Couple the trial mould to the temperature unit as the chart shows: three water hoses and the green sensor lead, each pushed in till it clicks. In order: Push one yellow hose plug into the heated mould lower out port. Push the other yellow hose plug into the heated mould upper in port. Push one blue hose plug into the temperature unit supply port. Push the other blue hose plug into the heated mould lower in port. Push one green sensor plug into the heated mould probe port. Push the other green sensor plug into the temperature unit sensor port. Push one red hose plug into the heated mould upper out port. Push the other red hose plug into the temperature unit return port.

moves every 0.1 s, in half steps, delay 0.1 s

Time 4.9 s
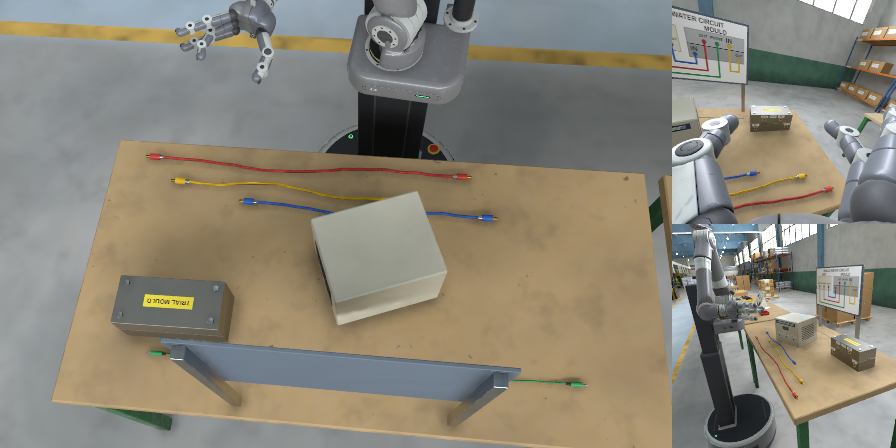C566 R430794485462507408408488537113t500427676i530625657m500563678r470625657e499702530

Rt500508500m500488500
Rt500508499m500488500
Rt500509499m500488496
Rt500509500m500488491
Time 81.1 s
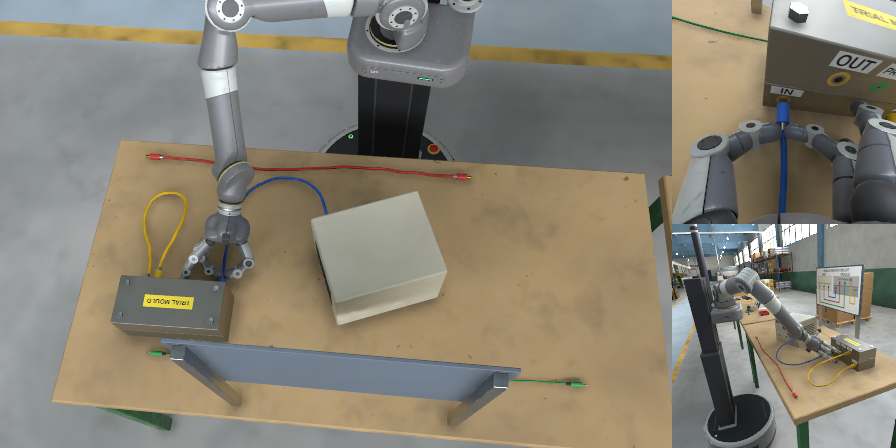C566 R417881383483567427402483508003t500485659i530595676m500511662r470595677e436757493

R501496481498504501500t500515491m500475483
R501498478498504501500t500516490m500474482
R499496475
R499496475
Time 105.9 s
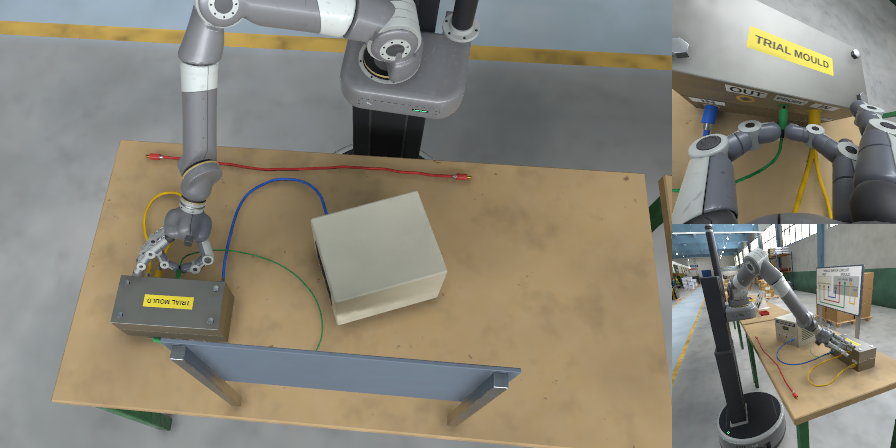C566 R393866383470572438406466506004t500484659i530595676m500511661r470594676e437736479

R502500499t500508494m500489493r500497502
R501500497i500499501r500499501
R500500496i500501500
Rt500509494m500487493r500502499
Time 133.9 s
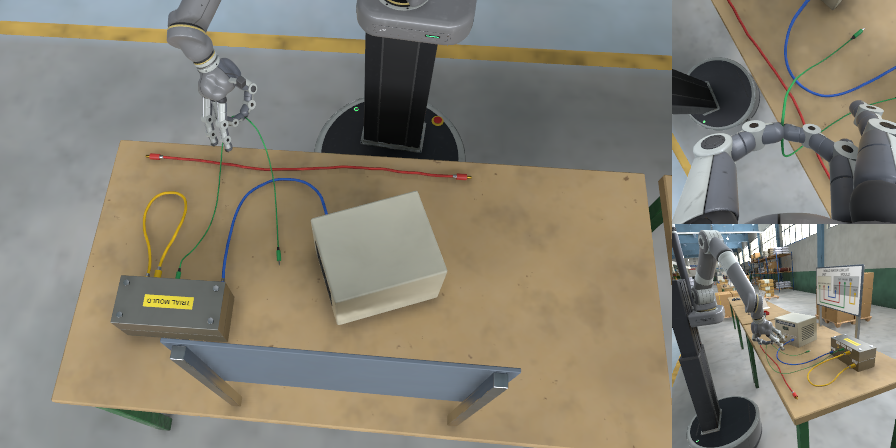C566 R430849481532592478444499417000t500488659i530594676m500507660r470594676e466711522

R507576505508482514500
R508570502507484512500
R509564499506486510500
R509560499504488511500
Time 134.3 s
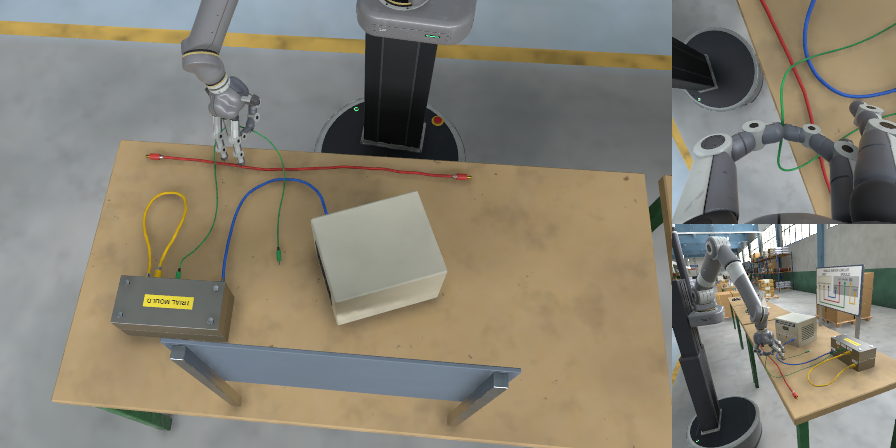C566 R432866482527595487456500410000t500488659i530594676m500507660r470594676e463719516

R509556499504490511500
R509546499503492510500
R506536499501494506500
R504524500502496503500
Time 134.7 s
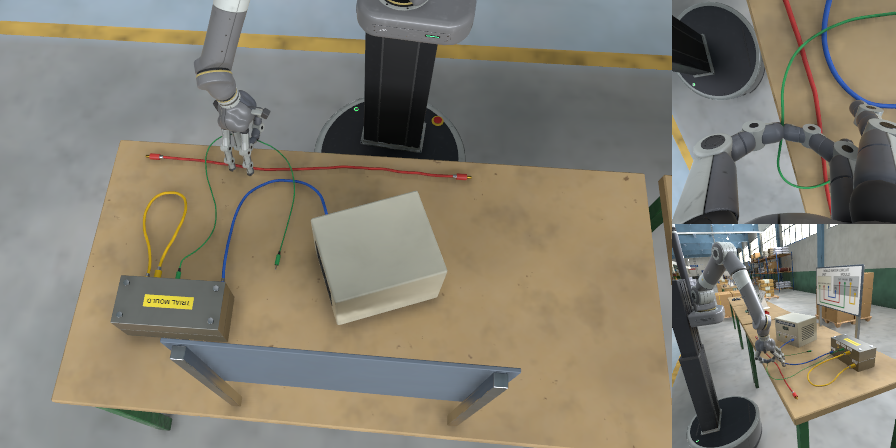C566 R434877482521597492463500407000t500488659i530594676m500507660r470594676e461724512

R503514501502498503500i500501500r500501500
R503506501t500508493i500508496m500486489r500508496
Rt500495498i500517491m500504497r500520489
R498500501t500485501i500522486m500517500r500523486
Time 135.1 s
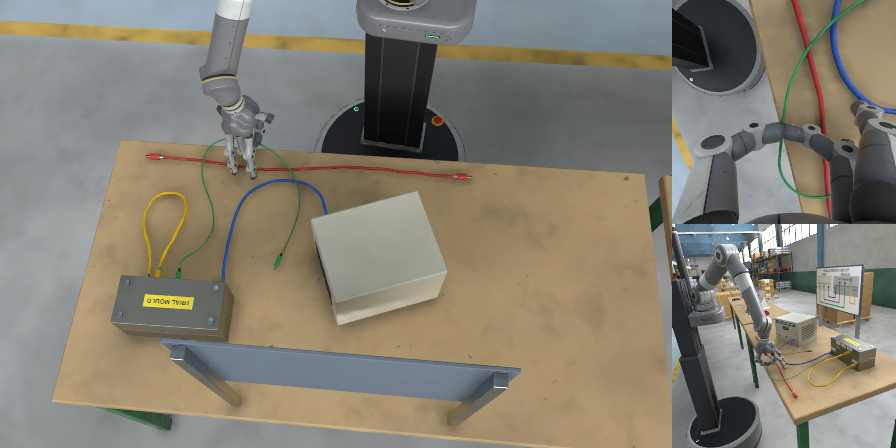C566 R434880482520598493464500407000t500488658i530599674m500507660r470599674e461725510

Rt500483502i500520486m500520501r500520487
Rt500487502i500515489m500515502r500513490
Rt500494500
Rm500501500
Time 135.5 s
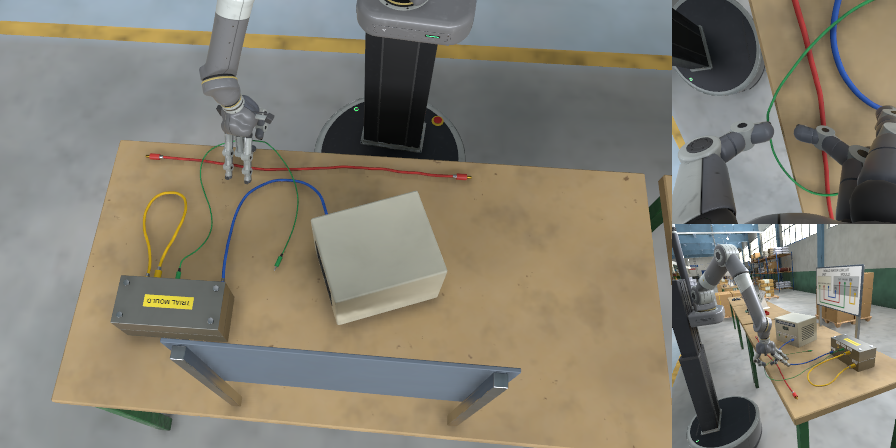C566 R434880482520598493464500407029t500473659i530623658m500525660r470623658e461725510

Rt500500499r500503497
hold
hold
Rr500504496
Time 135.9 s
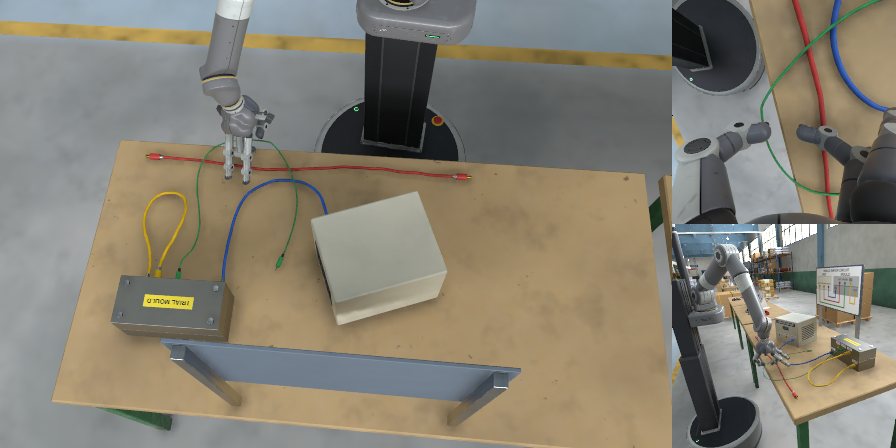C566 R434880482520598493464500407031t500472658i530625657m500526660r470622660e461725510

hold
hold
R500496500t500501500m500498499r500503498
R500492500t500506498i500496503m500490496r500500499
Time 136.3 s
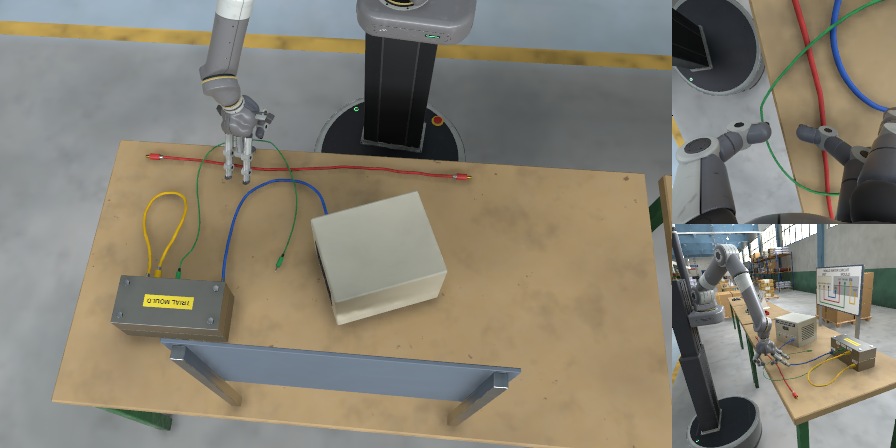C566 R434880482520598493464500407030t500472658i530625657m500525660r470622659e461725510

R498482501t500502500i500499500m500497499r500502498
R496470500t500507497i500496503m500491496r500497502
R496458498498502501500t500501501i500503498m500502502r500502498
R499452491499504503500t500502499i500500501m500496499r500499501
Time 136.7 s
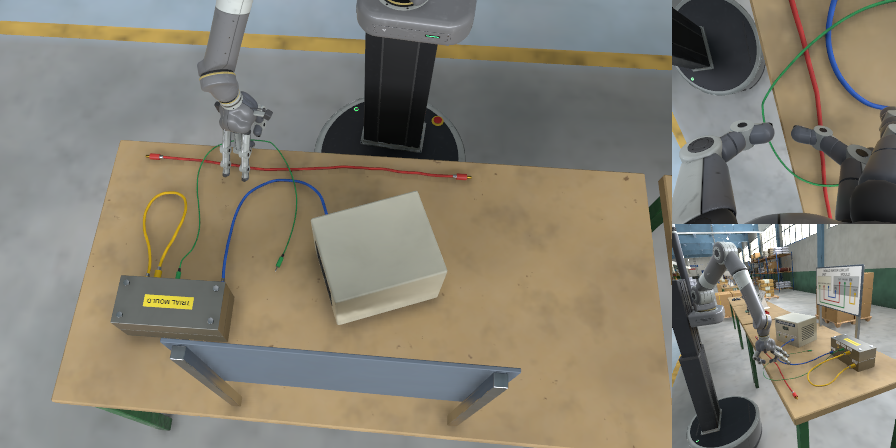C566 R433874482519598492464499407017t500477656i530623659m500518657r470622659e463720512

R502446480499508505500t500499502i500502498m500504503r500503498
R506446466498512508500t500499501
R514454453496518514500r500501499
R521464440496524516500
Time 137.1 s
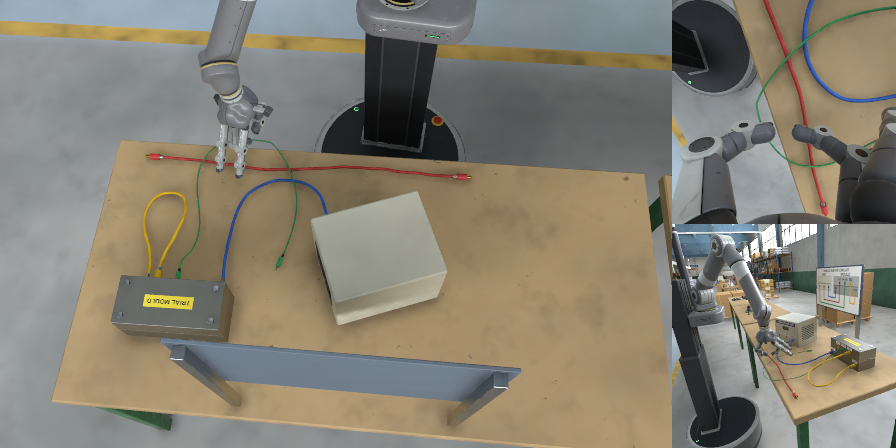C566 R434862475511599489455495411021t500477658i530624657m500521660r470625657e472711511

R525474430492526518500
R525482428489526518500r500503497
R526490429487528517500
R526494429484528516500
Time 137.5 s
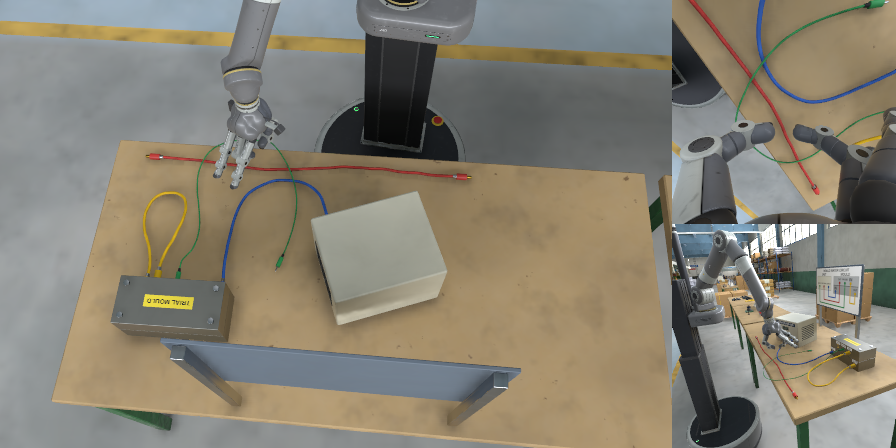C566 R439858459495598481439482423022t500476658i530624657m500521660r470622660e483706505

R526496429483526514500
R526494429479526512500
R525494432474524508500r500504496
R523494436474522503500
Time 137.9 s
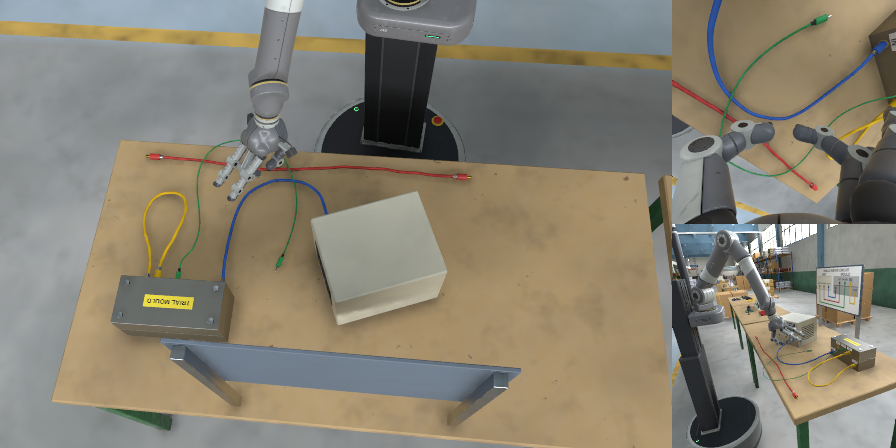C566 R445857443482593469427466441022t500476658i530624657m500521660r470622660e485705503

R519494436474522499500
R518498434471520494500r500503497
R516498435471518489500
R511496436471518486500
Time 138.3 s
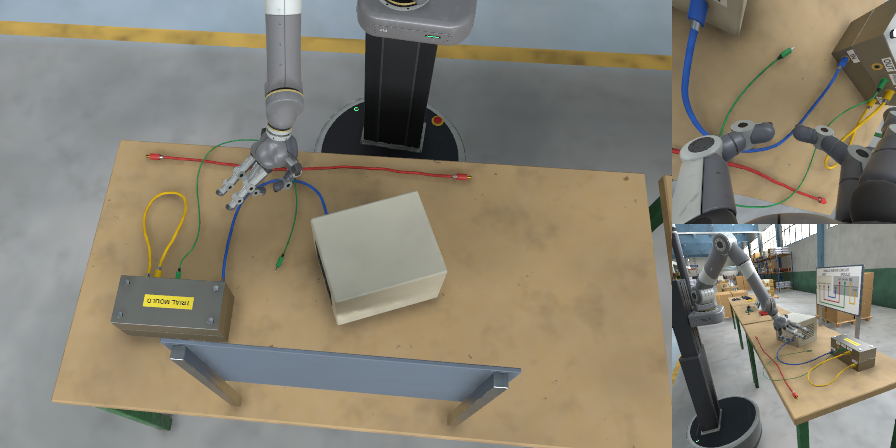C566 R449856429479586455418459461022t500476658i530624657m500521660r470621660e473711509

R510498434471516482500
R509502432474516478500r500503497
R504510435476516475500
R506520434478512474500
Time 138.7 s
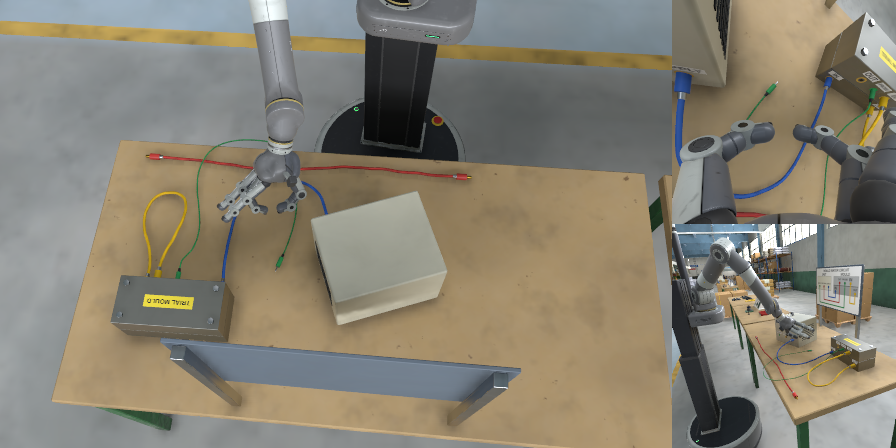C566 R451857414484580442408467480022t500476658i530624657m500521660r470620661e460723514

R505534437481510474500r500503497
R505546444484510477500
R505556456488508479500r500503497
R504560467491504484500r500503497
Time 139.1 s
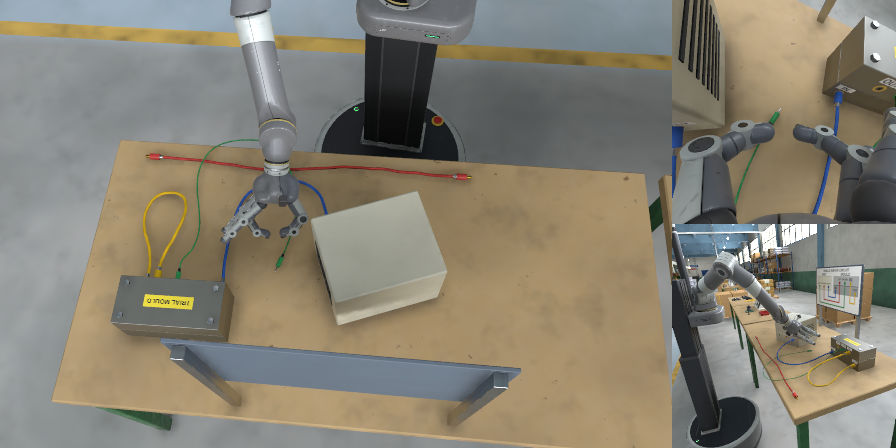C566 R453866402493575435402483490022t500476658i530624657m500521660r470619662e450742515

R502554480495502491500r500503497
R501544490497502495500r500503497
R500528496r500503497
R500518500r500504496
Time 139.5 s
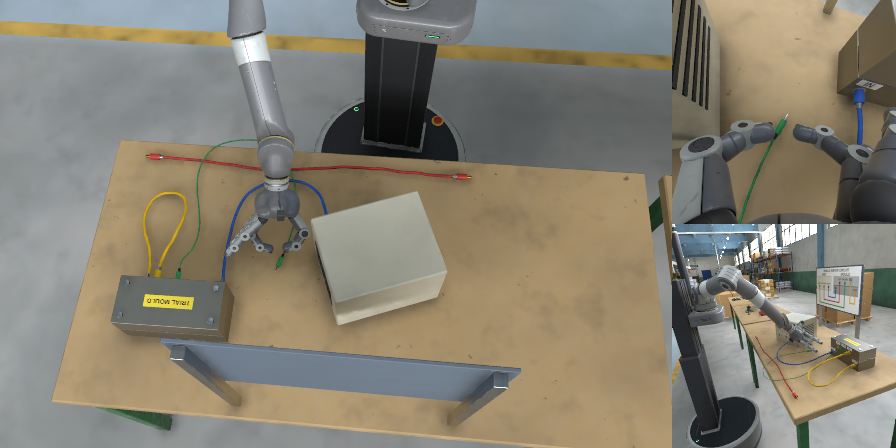C566 R453876399496574433401487492022t500476658i530624657m500521660r470616664e446754514

hold
Rr500506495
hold
hold
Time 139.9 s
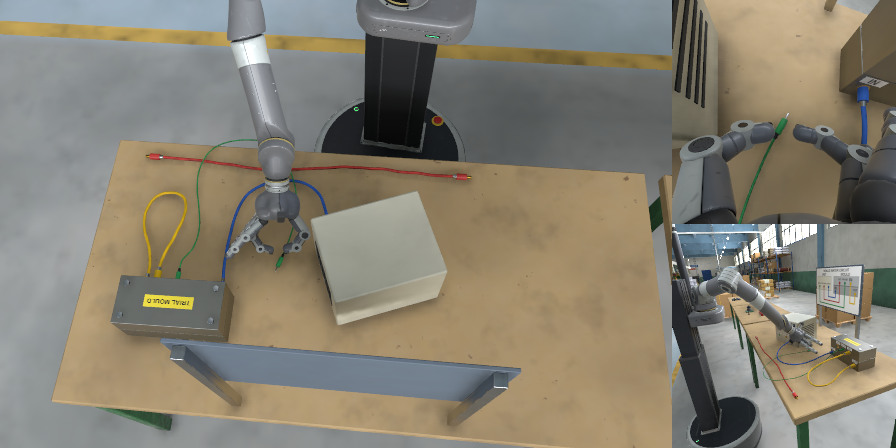C566 R453877399496574433401487492022t500476658i530624657m500521660r470617664e446756514

R500506500r500505496
R500512500r500505496
R500522500500502500500r500505496
R502528499500504500500r500504496e491538505
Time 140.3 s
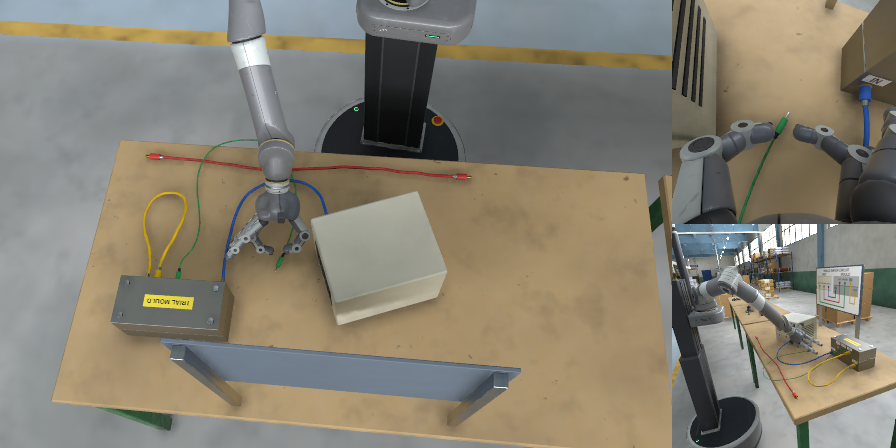C566 R453879399495574433401487492022t500476658i530624657m500521660r470622660e445758514

R502530499e491540505
R499528498498504501500e493536504
R499522498
R500516500
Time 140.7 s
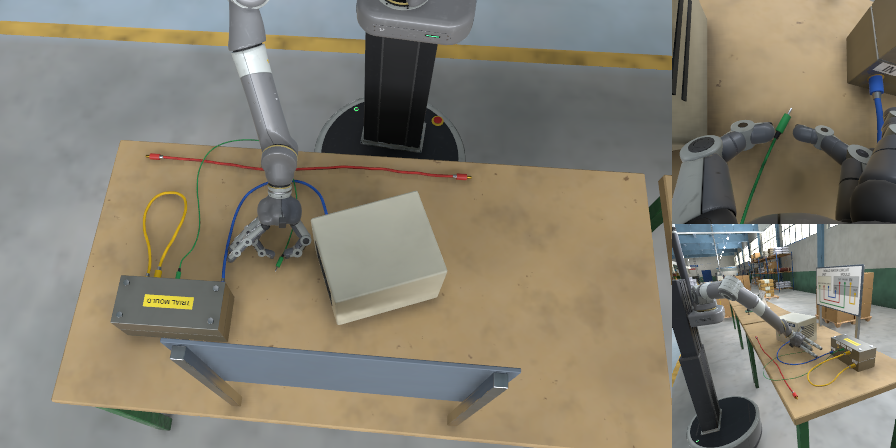C566 R453885398494574433401486495022t500476658i530624657m500521660r470624657e444766515

R500510500
R500506500
hold
hold
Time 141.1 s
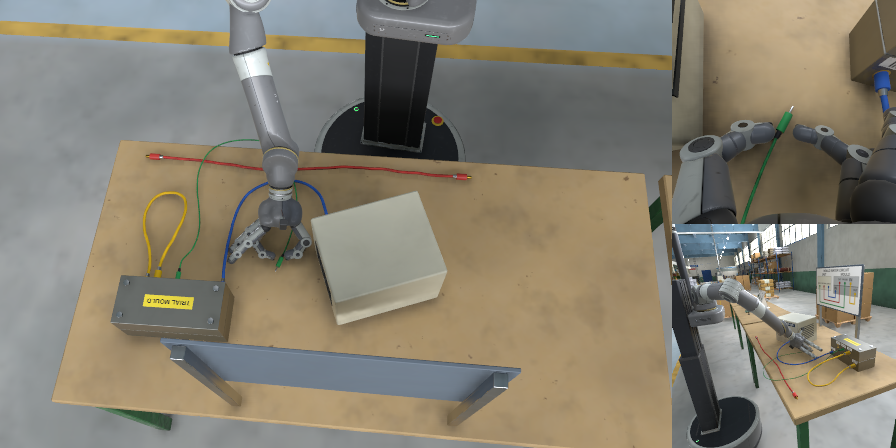C566 R453887398494573432401486495022t500476658i530624657m500521660r470624657e444767515

Rt500505500m500495500
hold
Rm500495500
Rt500504500m500495500
Rm500495500
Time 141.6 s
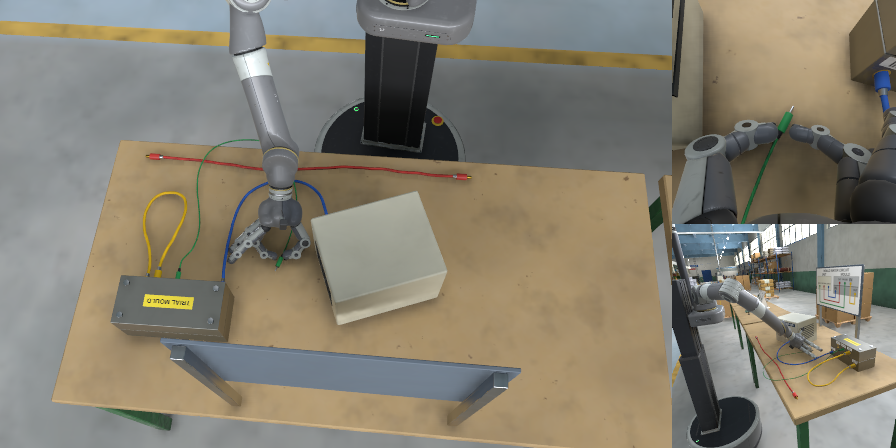C566 R453887398494574433401486495011t500481658i530624657m500515660r470624657e444767515

Rt500503500m500495500
Rt500504500m500495500
Rt500499500m500499500
Rt500504497i500497503m500492495r500497503
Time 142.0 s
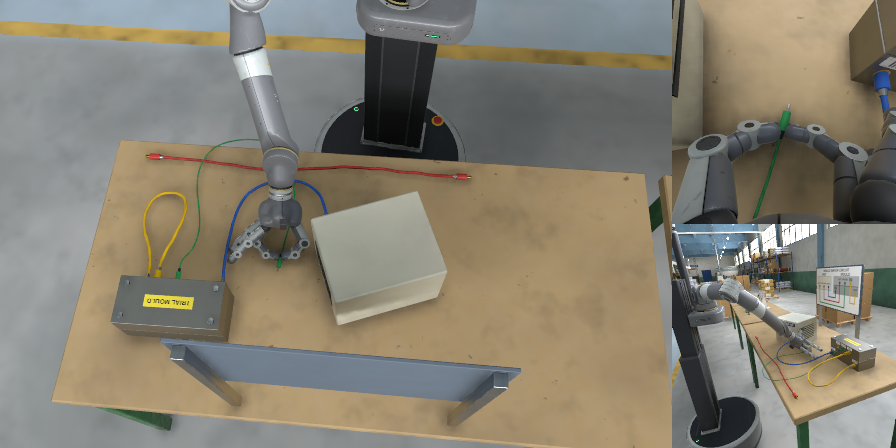C566 R453887398493573433401486495005t500483659i530624657m500512661r470624657e444767515

Rt500509493i500495505m500484489r500493506
Rt500514491i500493506m500478485r500493506
Ri500492506r500492506
Rt500515491i500492506m500477485r500492506
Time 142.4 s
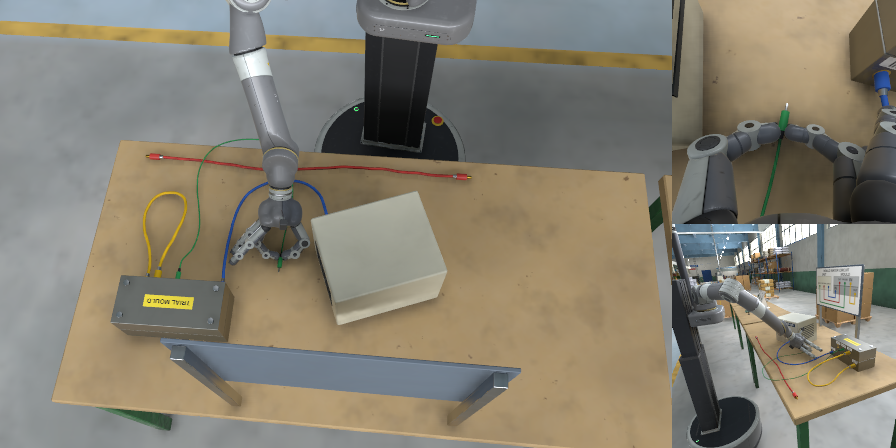C566 R453887398493573433401486495005t500483658i530617663m500511660r470618662e444767515

Ri500492506r500492506
Ri500492505r500492505
R503502501501500497500i500492505r500492505
Rt500516490i500492505r500492505
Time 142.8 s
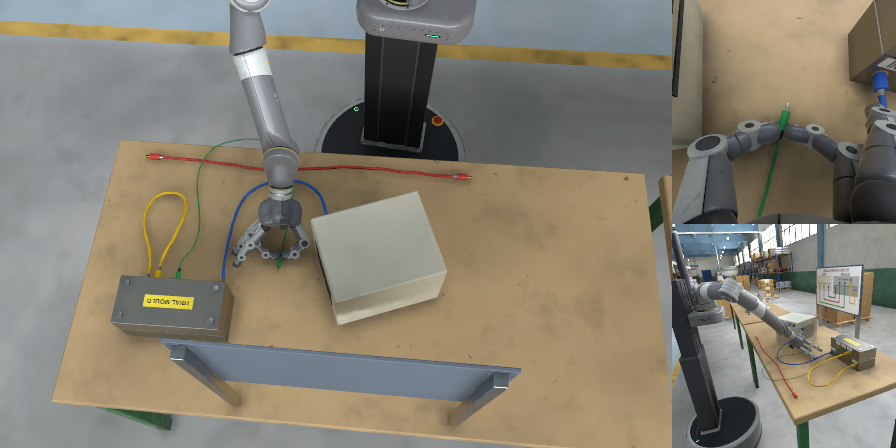C566 R453887398493574433401486495004t500483659i530607670m500510660r470614665e444767514

Ri500492505r500492505
R502502499
hold
R499500498i500498501r500492505
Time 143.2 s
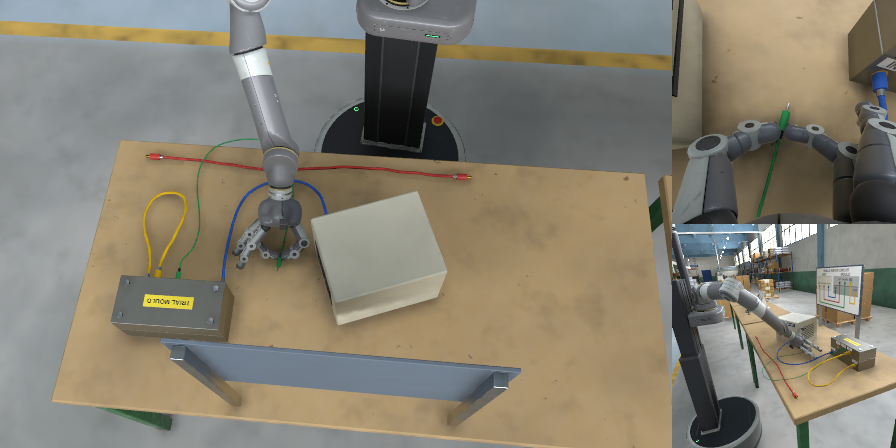C566 R453887398493574433401486495004t500483659i530600675m500511660r470613666e444767514

R497498495
R493496488498504497500
R492498482499506498500t500516489i500499500m500478486r500492505
R492500479501506497500r500492505
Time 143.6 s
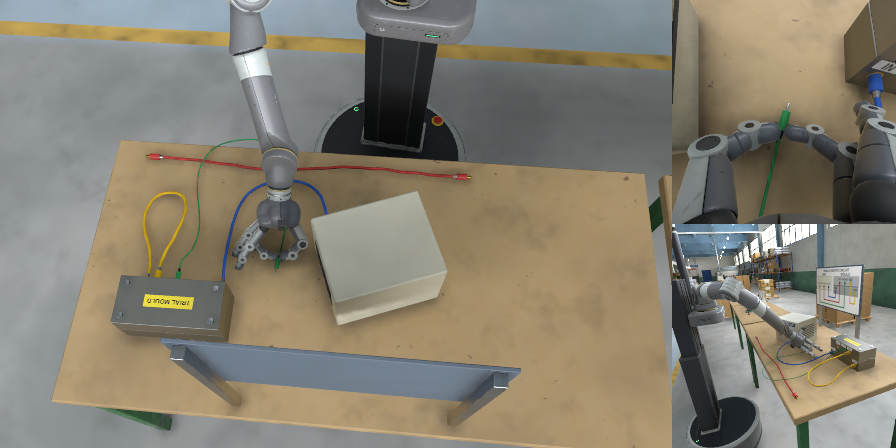C566 R451886396491574433401486498004t500483659i530598675m500511660r470608669e445766513

R494502478501506497500i500498500r500492505
R497504479499506498500i500497501r500492505
R498508480499504498500
R499510487r500492504
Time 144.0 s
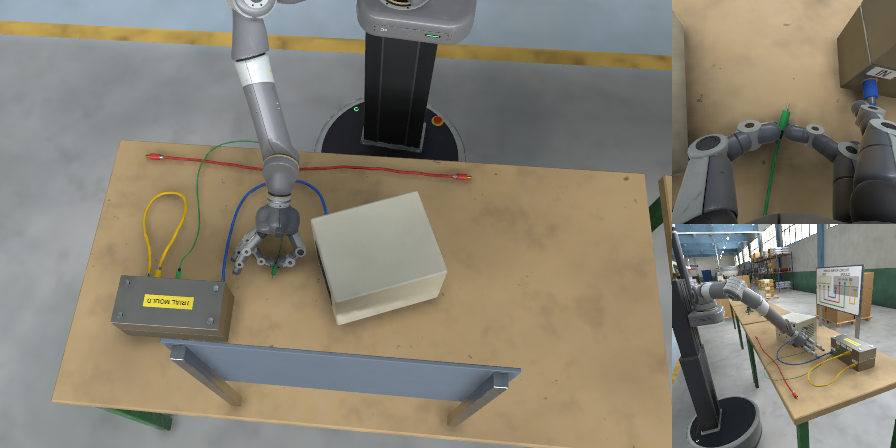C566 R450886392488574433401485502004t500483659i530596676m500511660r470606671e446766508

R500510493500500496500
Rt500508495m500488494r500496502
R501508497t500501500m500499500r500500501
Rt500498500m500501500
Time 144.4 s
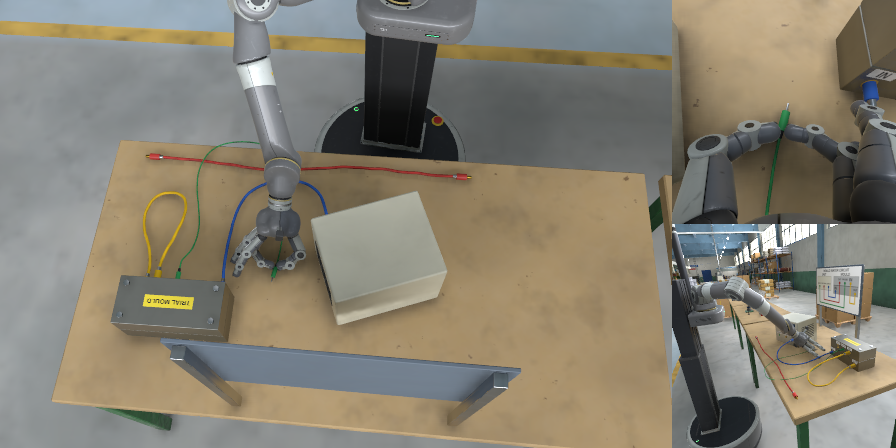C566 R450886391487574434401485503004t500483659i530595676m500511661r470608670e447766507

Rt500497500m500503500r500498501
Rt500495500m500505500r500499500
Rt500493500i500509496m500509500r500502499
Rt500495499i500519490m500508499r500506496
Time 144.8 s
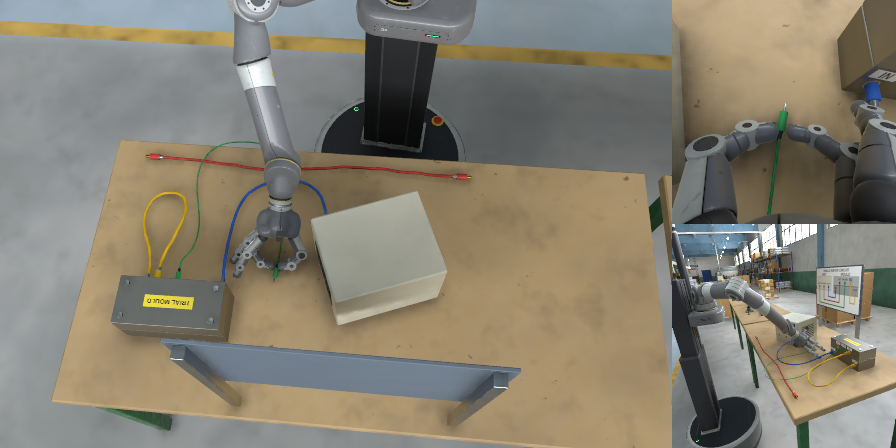C566 R450886391487574434401485502014t500479659i530597675m500516660r470611668e447767507

Ri500519489m500506500r500507495
Ri500513491m500503500r500507494
Ri500506495r500509492
R498500501i500506495r500509492
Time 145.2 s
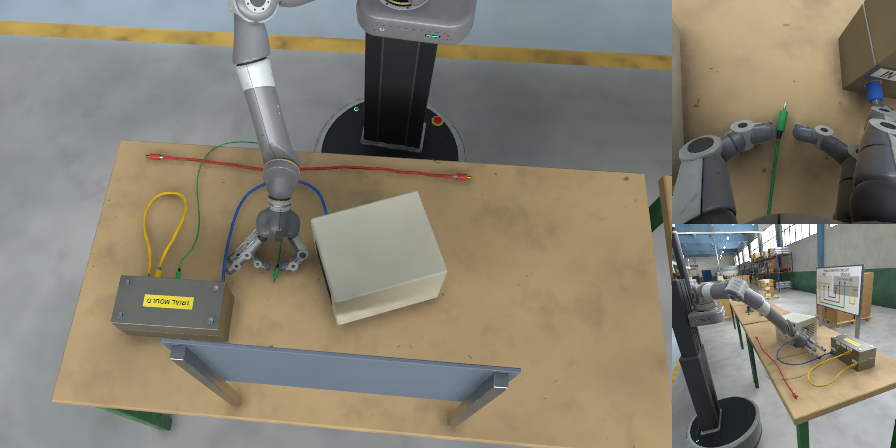C566 R450887391488574434401486502022t500476658i530614666m500521660r470618663e447767507

R500496500499502498500r500509492
R500494500500504500500r500510490
R500492500500508500500t500501500i500505496r500506494
R500488500500514500500i500505496r500503497
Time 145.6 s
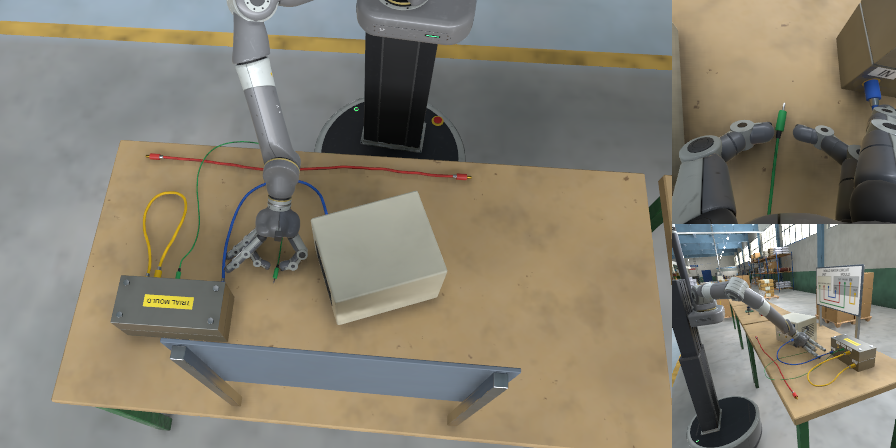C566 R450886391486574434401487505023t500476658i530618663m500521660r470624658e447766507

R500488500500520500500i500505496r500502498
R502488499500522500500i500505495r500503497
R503492498500522500500r500505494e504506491
R502494499500518500500i500504496r500506493e501510495
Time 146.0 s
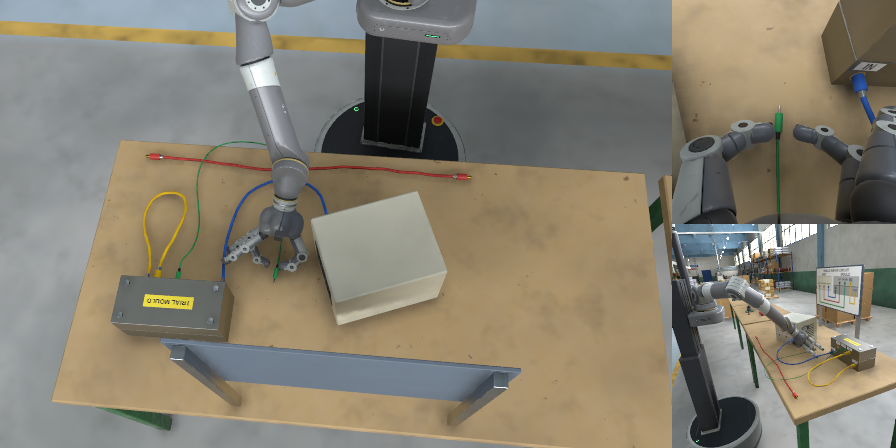C566 R450883391477574437403487521022t500476658i530621660m500521660r470622659e447766506

R502496499500514500500i500503497r500505495
Ri500503497
Rr500504496
Ri500503497r500503497
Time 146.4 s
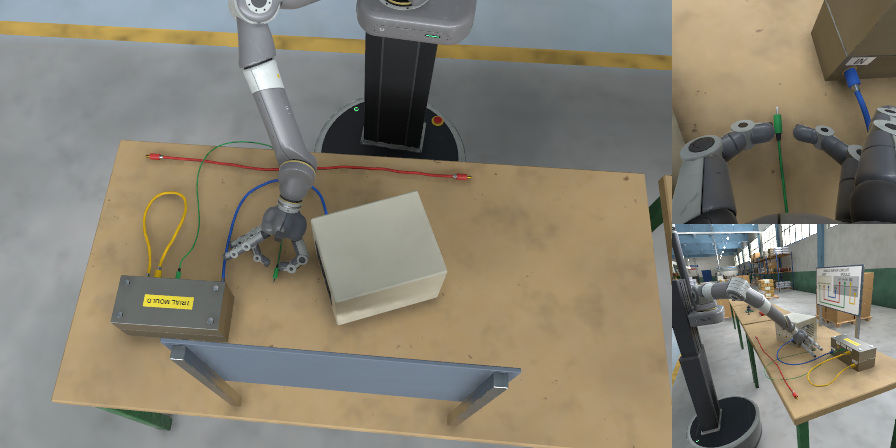C566 R450883391473574438405487527022t500476658i530619662m500521660r470623658e448767505

Ri500503497
Ri500503497
Ri500507494
hold
R501502502i500507493
R503504501500496500500i500503497
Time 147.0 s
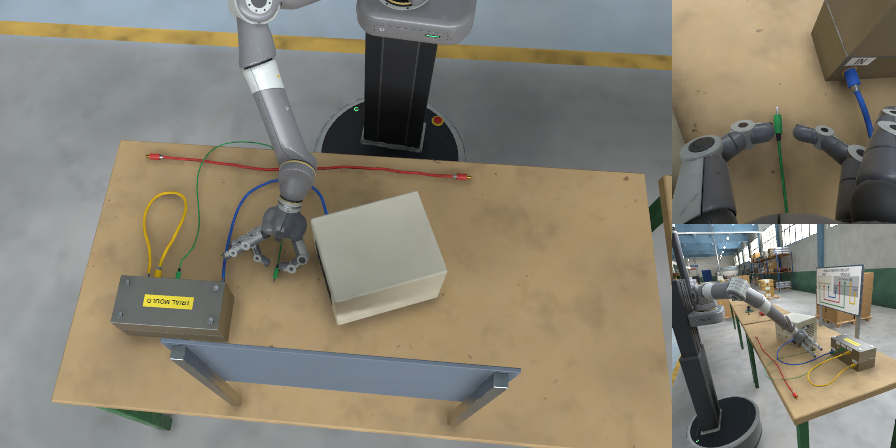C566 R450883391473574438405487527022t500476658i530624658m500521660r470623659e448767505

R503508501500494500500
R503512501500492500500
R504514502500494500500i500504496
R501514502
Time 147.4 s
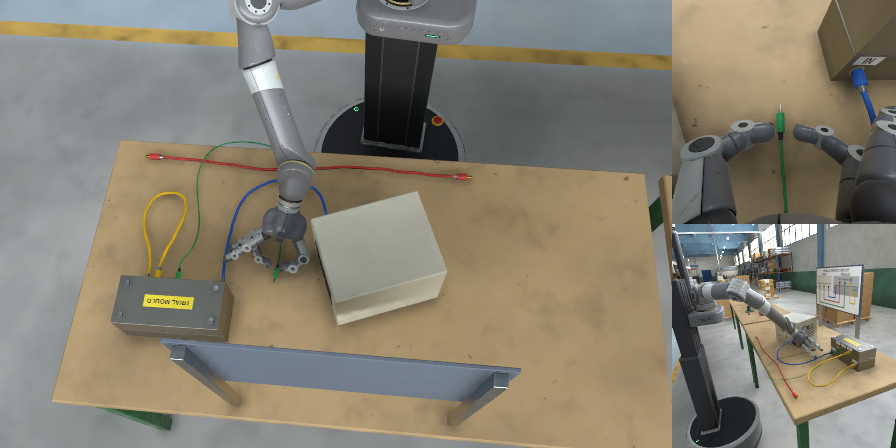C566 R451885391476574437403487522022t500476658i530622659m500521660r470623659e447768506

R500510500
R502506499
hold
R500502500
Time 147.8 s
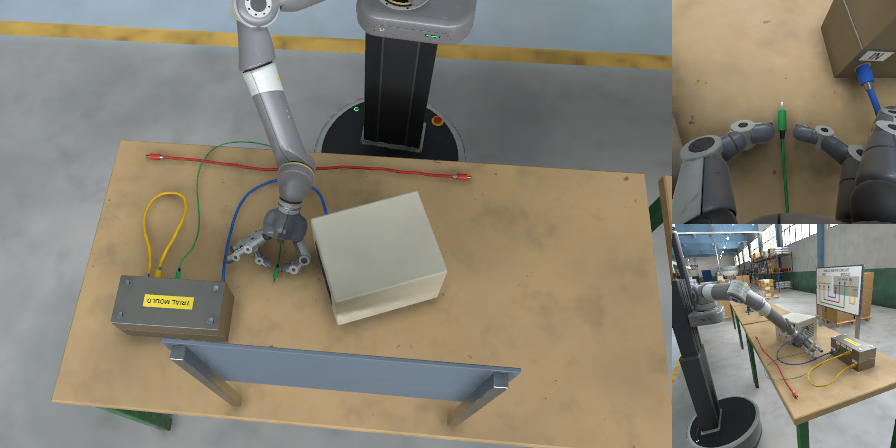C566 R451887391476574437403487522022t500477658i530622659m500521660r470623659e447770505

Rt500504500i500503497m500496500r500502498
Rt500505500m500495500
Rm500495500
Rt500504500i500503497m500495500
Rm500495500
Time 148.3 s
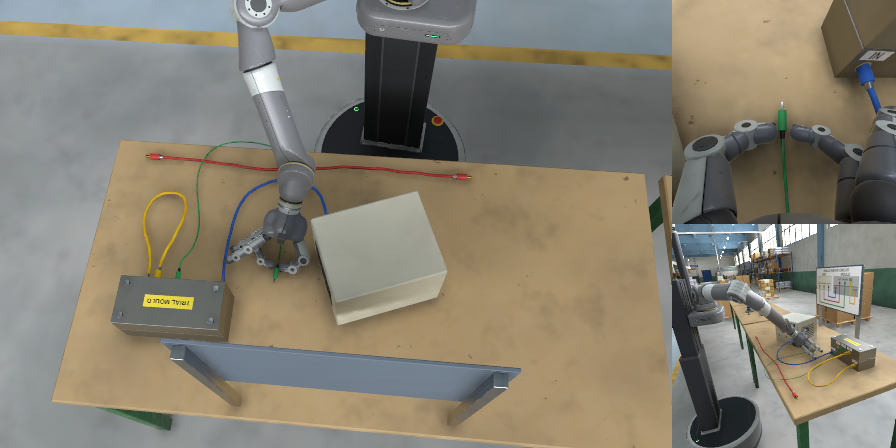C566 R451887391476574437403487522013t500481658i530621660m500517660r470622660e447770505

Rt500503500m500495500
Rt500504500m500495500
Rt500504500m500495500
Rt500499500m500499500
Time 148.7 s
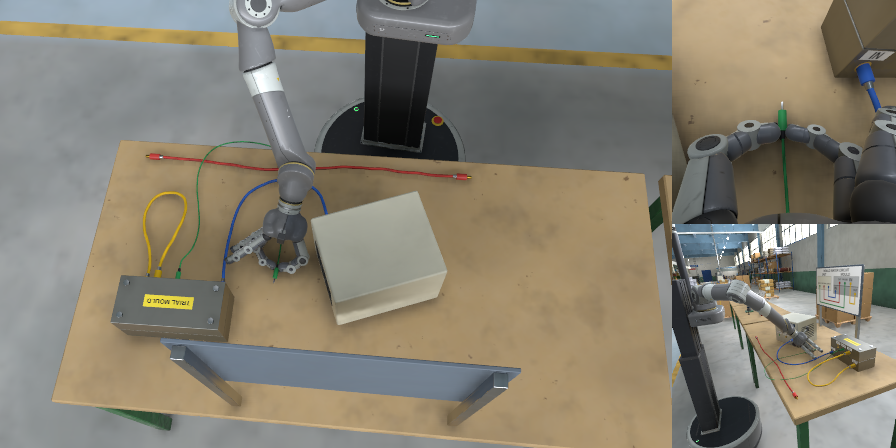C566 R451887391476574437403487522005t500484658i530621661m500512661r470622660e447770505

Rt500504497i500502498m500491494r500501499
Rt500510493i500499501m500483488r500498502
Rt500514491i500495504m500478484r500494505
Ri500493505m500478485r500492506
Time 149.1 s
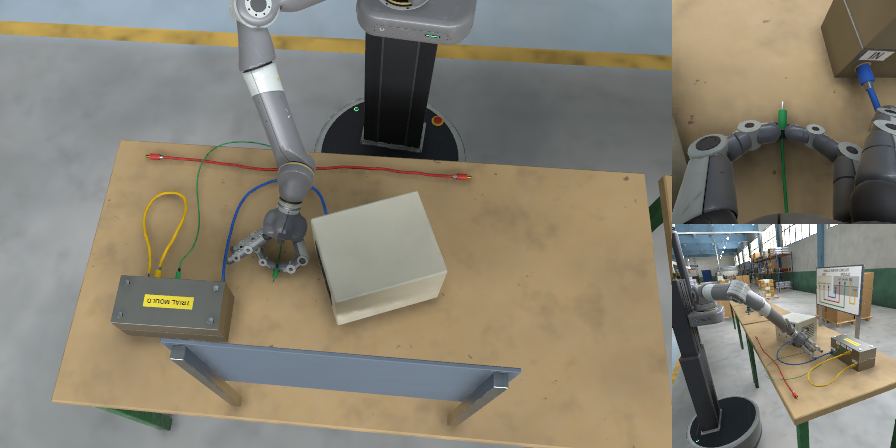C566 R451887391476574437403487522004t500484658i530619662m500511660r470620661e447770505

Rt500515490i500493505m500477484r500491507
Ri500492505m500477485r500492506
Ri500492505r500492506
Ri500492505r500491506
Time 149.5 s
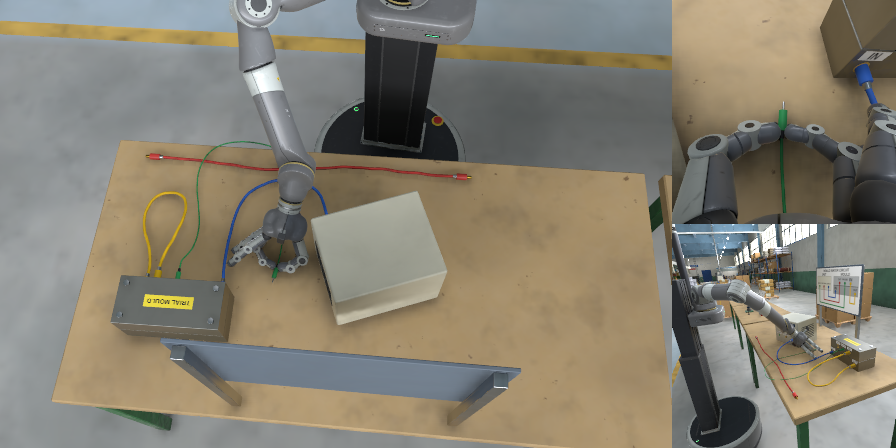C566 R450887391475574437403486522004t500484659i530609669m500511660r470617664e447770505

R502500499i500492504
hold
R502496499t500516490i500495502r500492505
R502488499i500494503r500492505
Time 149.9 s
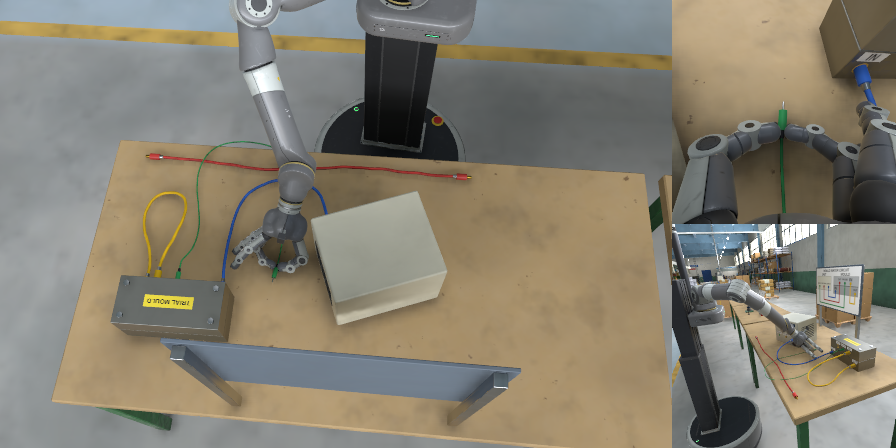C566 R450887391475574437404486522004t500484659i530600674m500511660r470613666e448769505

R500476500499498498500r500492505
R498462504r500492505
R494446510498498501500t500512492i500497501m500481488r500492505
R492434518499496503500t500509494i500496501m500486492r500492504
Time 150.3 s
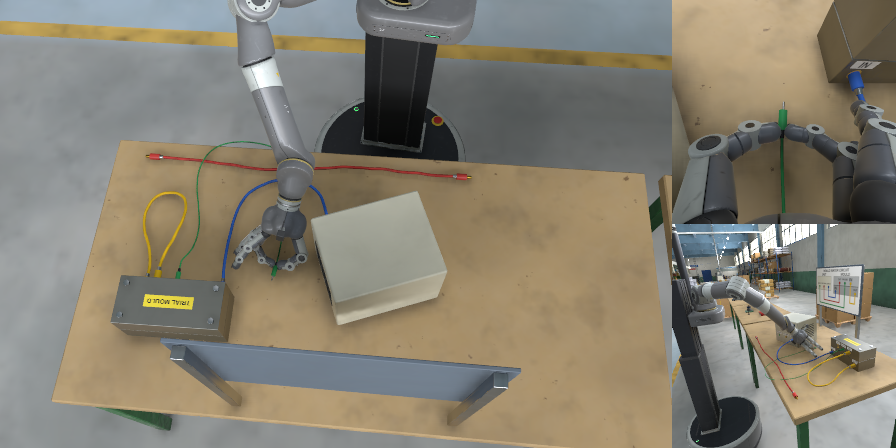C566 R450880392476574437403486521004t500484659i530595676m500511661r470603673e448762507

R490426527500496504500t500508495i500498501m500489494r500496502e498434536
R491422537499494505500i500501500m500487493e499430547
R498424545499492505500t500510494i500502499m500485491r500498500e503426549
R514434552501492506500t500511492m500483489r500499500e506430550
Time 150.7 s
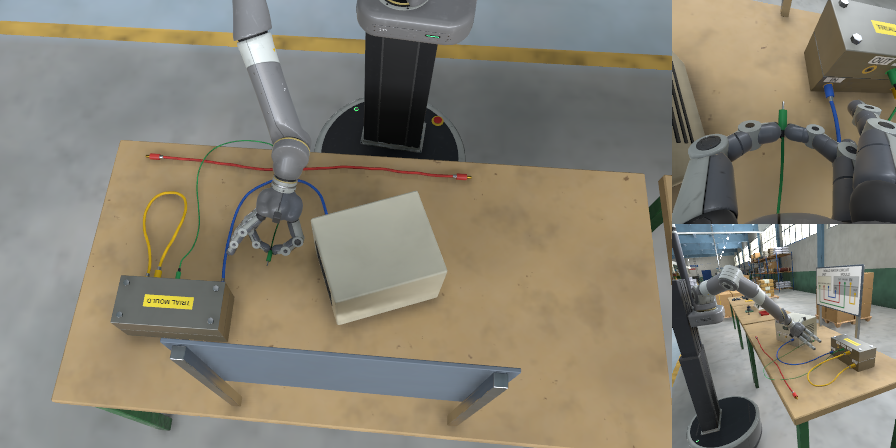C566 R449864399475572435403483518004t500484659i530593677m500511661r470598675e448746516

R530448556503490505500t500513492m500481488r500498500
R547464558503488505500t500514491m500479486r500498501
R562478559503486505500t500515490i500501500m500477484
R575490554504486502500
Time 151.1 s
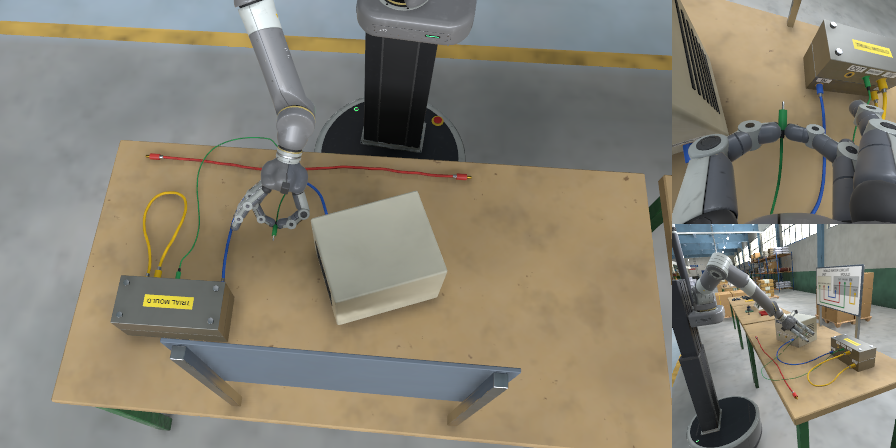C566 R457853411477572434403478509004t500484659i530594676m500511661r470595676e449735526

R582498550503484501500e500490521
R586502545503482498500e498498517
R587502540502482496500e498498513
R591500533504482495500e501500502
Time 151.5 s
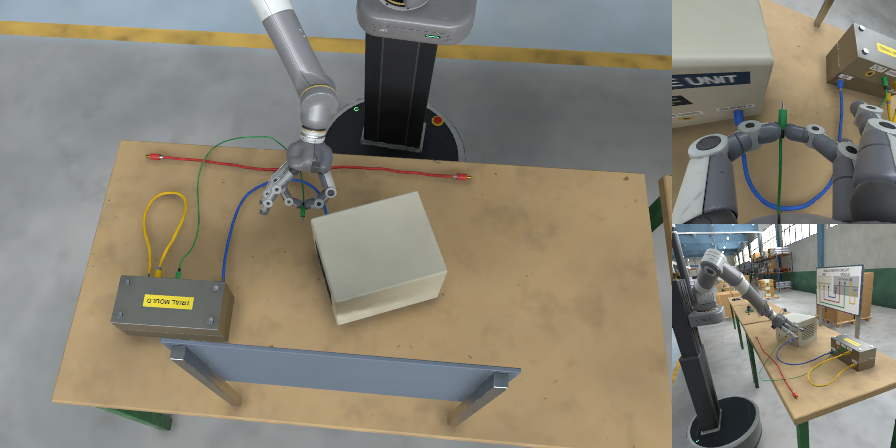C566 R475852422485573434403478497004t500484659i530595676m500511661r470594677e449733530

R591502530503482494500t500514491i500499500m500479486e499502498
R590506529500484493500t500513492m500481488e498508492
R590510529500486493500t500511492m500483489r500499500e495520487
R588518528502488492500t500508495i500498501m500488493r500498501e488536484
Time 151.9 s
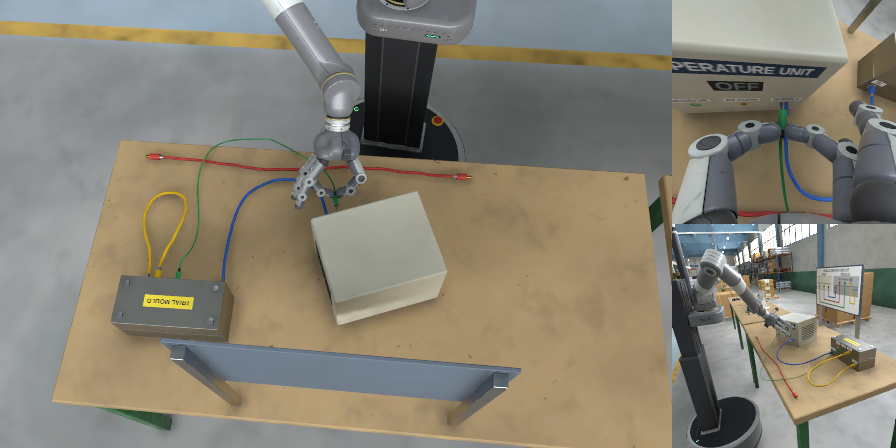C566 R495853429497574433403482485004t500484659i530594677m500511661r470594677e448736528

R585530527502488492500i500499500r500499500
R577540529502490492500i500501500
R571546531502492492500r500501499
R557546523503494494500
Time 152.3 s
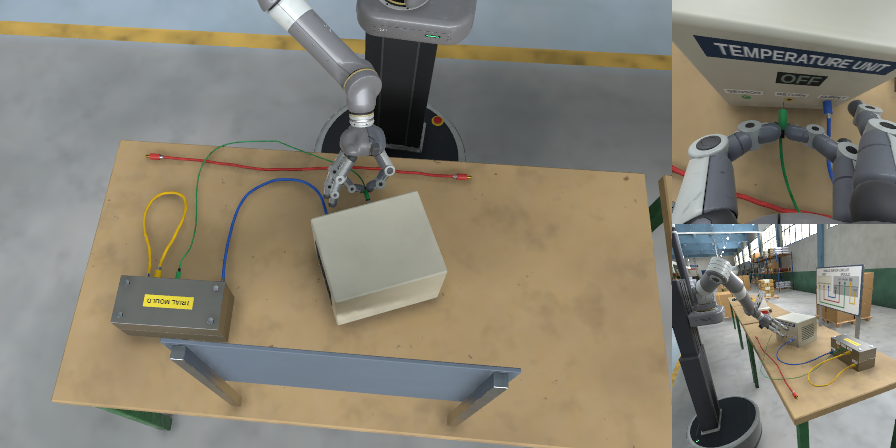C566 R513860435506575435404488477004t500484659i530594677m500511661r470592677e445748522

R548544511503494494500
R536538498502496496500
R525530488502496499500e504540470
R515522482r500501500
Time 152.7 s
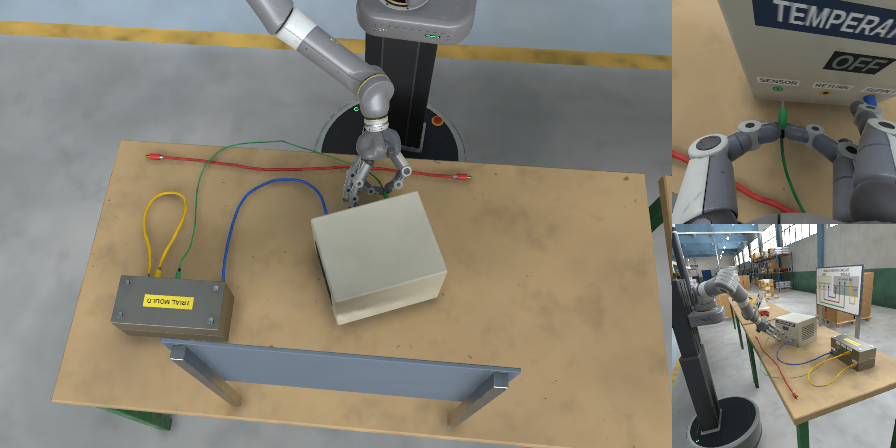C566 R523870436511576436404491473004t500484659i530594677m500511661r470594676e444759516

R510516481
R504510484
R503506489
hold
